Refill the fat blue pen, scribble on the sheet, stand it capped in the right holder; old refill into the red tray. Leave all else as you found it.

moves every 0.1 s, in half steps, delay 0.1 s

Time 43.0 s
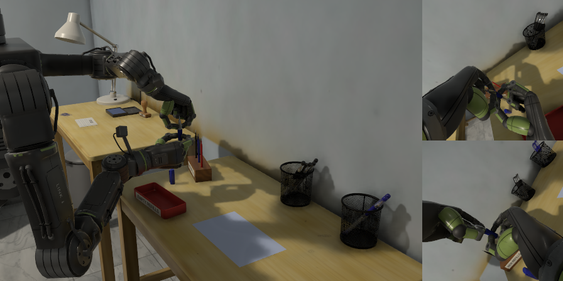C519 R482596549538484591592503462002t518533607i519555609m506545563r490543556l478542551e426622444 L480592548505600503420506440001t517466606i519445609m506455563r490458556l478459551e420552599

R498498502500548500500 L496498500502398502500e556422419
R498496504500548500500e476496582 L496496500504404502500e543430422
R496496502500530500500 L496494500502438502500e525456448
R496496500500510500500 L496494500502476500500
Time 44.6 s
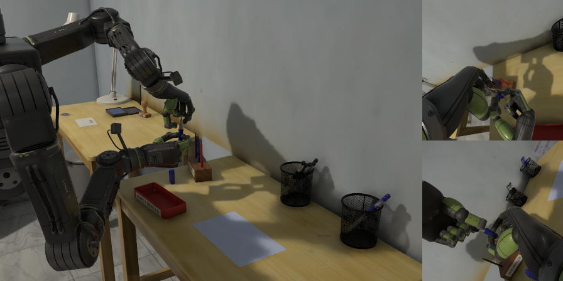C519 R483596549545484588589503455002t518533607i519555609m506545563r490543556l478542551e431621447 L480590549504600505431506428014t517474607i518433608m506456568r490460561l478460555e423523592

R502496500500452500500t500516492i504484486r500500499 L500496500500600500500r500500502l500500502
R502498500500452500500 L502498498498596498500m500500502r500500502e432512560
R502498500500456500500 L502498498498588498500
R500498498500462500500 L502496498498580498500l501500501
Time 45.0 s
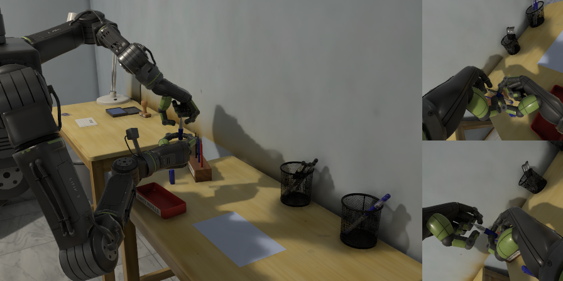C519 R482595550511484598599503489002t518533607i519555608m506545563r490543556l478542551e445615433 L480589548505600501400505494012t518472606i517434607m507456573r490460565l478460558e409525607

R500498498500466500500 L500496500498570500500
R500498500500470498500 L500498500498562500500
R502498500500472498500 L500498500500558500500
R500498500502472500500 L500498498500558498500
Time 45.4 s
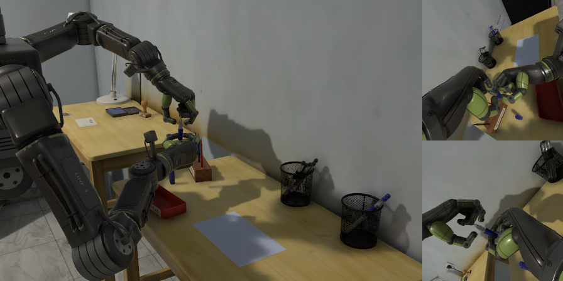C519 R481595550486484598599503515002t518533607i519555608m506545563r490543556l478542551e452609426 L480589548504600497411505545012t518472606i517434607m507456574r490460566l479461559e402527612

R500498500502472500500 L500498498500560498500
R498498502500470500500 L498498498500562498500
R500498502498466500500 L498498498500570498500
R500500500498462500500e468526539 L498498498500578500500e543542474
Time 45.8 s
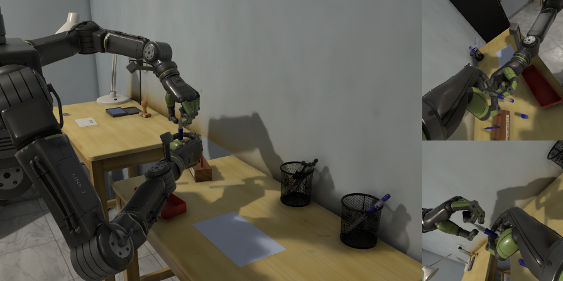C519 R481595550465483592593503536002t518533607i519555608m506545563r490543556l478542551e451610426 L481589548503600495438506579012t518472606i517434607m507456574r490460566l479460559e404536613

R500500502500458500500 L498500496500588500500
R500500502502454498500 L496498496500596498500
R500496502502452498500 L496498496500600498500e577510431
R498494500500454500500 L496498498500596498500
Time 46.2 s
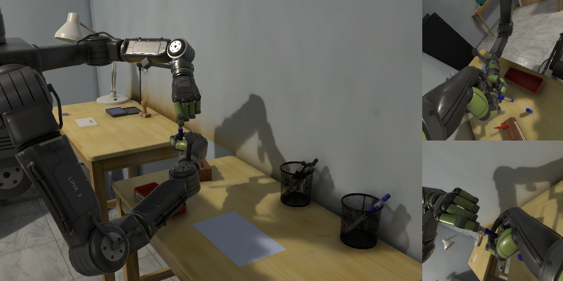C519 R480596550439484578578503562002t518533607i519555608m506545563r490543556l478542551e449613435 L480589547499600493497507600012t518472606i517434607m507456574r490460566l479460559e415544605

R496496500500470500500 L496498498502560500500
L496496498502522500500
hold
hold
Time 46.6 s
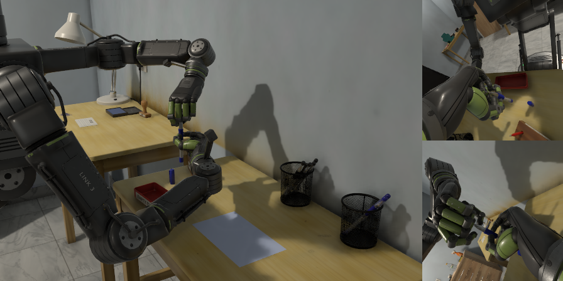C519 R480595549424483562563503578002t518533607i519555608m506545563r490543556l478542551e455611440 L480589547496600493541508591012t518472606i517434607m507456574r490460566l479460559e425544594

hold
hold
L500500500
hold
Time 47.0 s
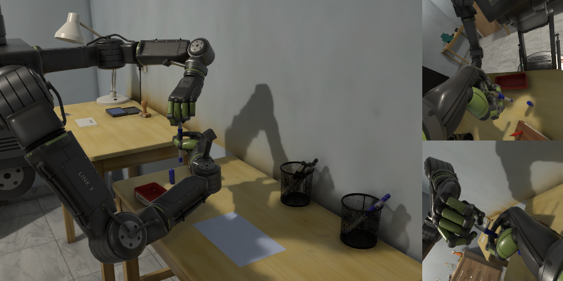C519 R480595549424483562563503578002t518533607i519555608m506545563r490543556l478542551e455611440 L480589547497600494541507591012t518472606i517434607m507456574r490460566l479460559e425544594

hold
hold
Rt499513494i503485489 L498508504496500500500t500495500i501505500
Rt499511495i503487490 L497514506492500497500
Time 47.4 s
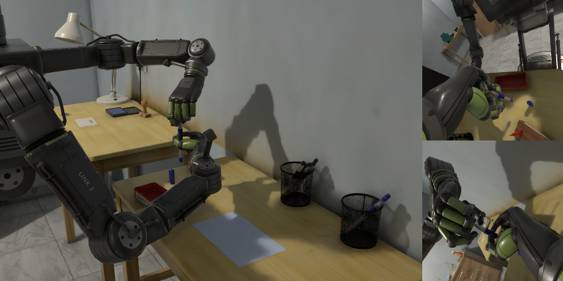C519 R480595549424483563563503578002t518533607i519555608m506545563r490543556l478542551e455611440 L480589547497600494541507591012t518472606i517434607m507456574r490460566l479460559e425544594

Rt499510496 L498512504
Rt499509496i502488491 Li500505500
Rt499508496i502489491 Li500505500
Rt499508497i502489492 Lt500503500
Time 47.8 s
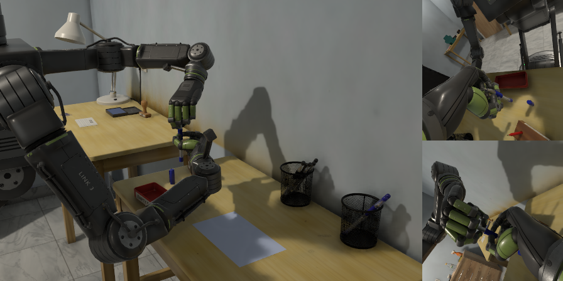C519 R480595549424483563563503578002t518533607i519555609m506545563r490543556l478542551e455611440 L480591547498600490541510591004t518467606i518440608m507456574r490460566l479460559e425546595

Ri501490492 Lt500502500i500501500
R498498500500502500500t500507497 L498498502498494500500t500499499i501503498m500500499r500500498l500500499
R498498498500520498500 L498498502498458502500t500495498i501505497m500500497r500500497l500500497
R496498498500540498500e463510462 L500498502500420504500t500492497i501507496e440498565
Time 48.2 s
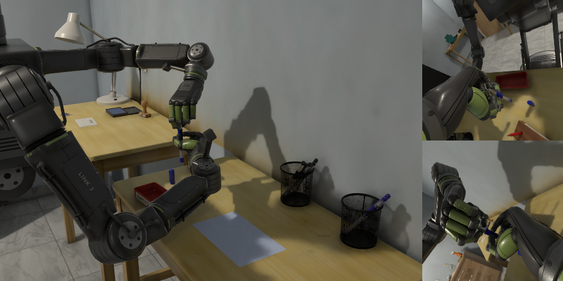C519 R480595549425483564565503576002t517533607i519555608m506545563r490543556l478542551e455611440 L480592547498599490536510593003t518468606i519442607m507456573r490460565l479460559e424547595

R494498497500548498500 L498496504500402504500i501506498m500500497r500500497
R494498497500548498500i502490493 L496496502498398504500t501494498m500500497r500500497l501499498e424478567
R496500496500546498500 L498498502498404504500m500500497l501499498
R498496498500542498500 L498496500498412504500t501494497i501506497m500500497r500500497l501499498
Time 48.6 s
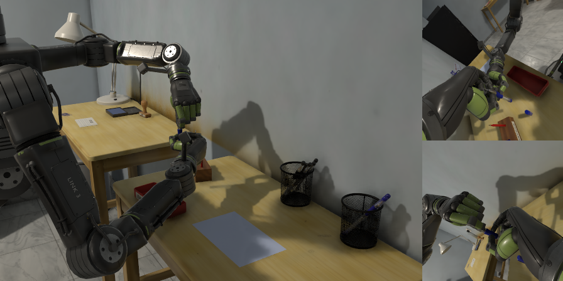C519 R480596550451485586587502550002t517533607i519555608m506545563r490543556l478542551e447613432 L480592548502600490467510594000t517465606i519444607m507456569r490460562l479460556e410544609

R498494498500536498500e524480478 L500496500498426502500i501507497m500500497l500500498e464444519
R500496496502532498500e562454476 L498496500498436502500t501493498m500500497r500499497l500500498
R498500498500532498500 L498500500500442504500
R499496494502528496500 L498498498500446502500t501493497m500500497r500499497l500499498
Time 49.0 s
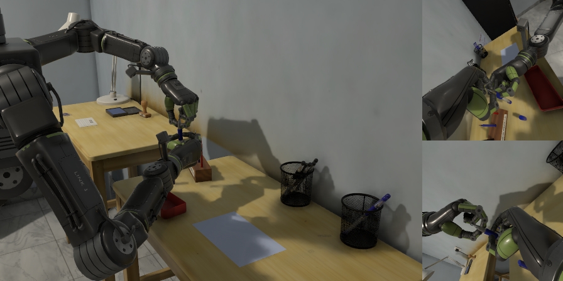C519 R481595550474485595596500526002t517533607i519555608m506545563r490543556l478542551e453608425 L481591549505600492424509564000t517465606i519444608m507456566r490459559l479459553e402533614

R496498498500526500500 L496500500500448502500
R496498500500526500500 L496500500498444504500
R498498500500530498500 L496500502500436504500m500499499r500499499
R498498500500536498500 L498500502500426504500
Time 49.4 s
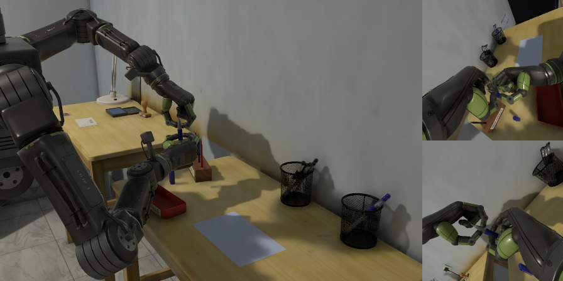C519 R482596549493485599600499507002t517533607i519555608m506545563r490543556l478542551e454608426 L480592549506600494405507529000t517465606i519444608m507456563r490459557l478459551e402525612

R498496498500542498500 L498498500500414504500
R496496498500546498500 L498498500500404504500e561492451
R496496498500548498500 L496498498500400504500
R496498500500550498500e443530569 L496498500499396506500e575490425
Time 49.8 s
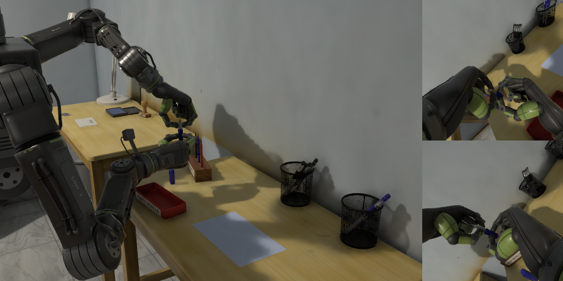C519 R482595549524485596597497475002t517533607i519555608m506545563r490543556l478542551e444615435 L480591549506600497406505466001t517465606i519444608m507455563r490458556l478458551e411524606

R496498500500550496500 L496498500499396506500
R496498500500550496500 L496498498501396506500
R494500501500550498500 L496500498501396506500e559514421
R494498499500546498500t501507498 L496498496499402506500e545494422
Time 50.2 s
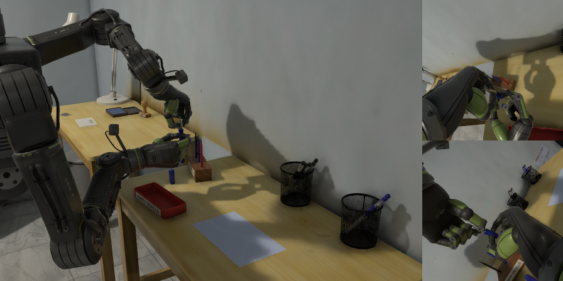C519 R483595549557484581581495442002t517533607i519555608m506545563r490543556l478542551e432621450 L480591549504600501455503411001t517465606i519444608m507455563r490458556l478458551e425524590

R496498500500528498500 L496498498500438504500
hold
R498498500500502500500
hold
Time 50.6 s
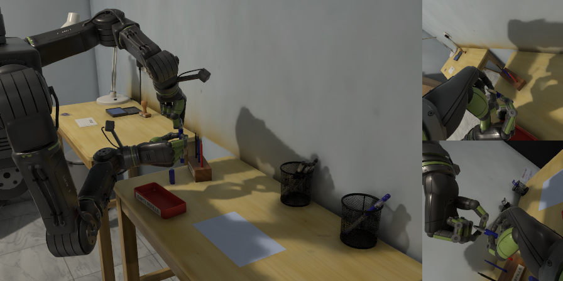C519 R483595548570483570570495429002t517533608i519555608m506545563r490543556l478542551e426621461 L479591549501600502491502400001t517465606i519444608m507455563r490458556l478458551e431523580

L498498498
R498498498
hold
L498498498
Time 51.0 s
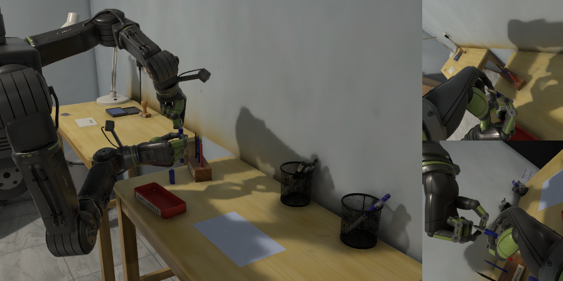C519 R483595548570483569570495429002t517533608i519555608m506545563r490543556l478542551e426621461 L479591549501600502491502400001t517465606i519444608m507455563r490458556l478458551e431523580

hold
L498498498
hold
hold
